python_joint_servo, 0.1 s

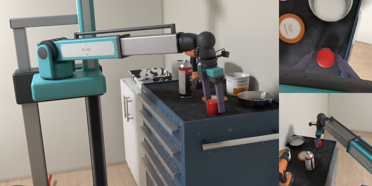R joints -48 94 237 6 -88 -47, 550 602 29, -2 15 -99, 100 9 0, 88. Torso joints 682. Camera 1833 8 470, -94 21 -26, 23 97 -5
arm.servo_j([-0.840, 1.640, 0.237, 0.113, -1.538, -0.822])
arm.gripper.move(0.088)
torso.move(0.682)

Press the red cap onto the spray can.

arm.gripper.move(0.060)
